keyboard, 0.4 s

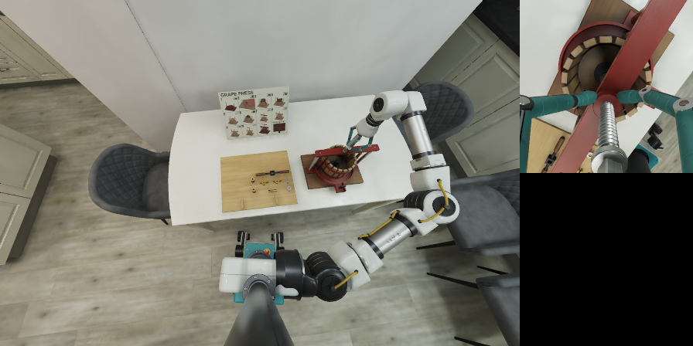R 439 752 448, 0 100 -1, 10 -1 -99, 27, tips 0 -19 198, 17 11 198, -17 11 198. Base. Camera 1771, -1 92 39, 100 1 0

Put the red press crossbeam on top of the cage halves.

> f12 x1
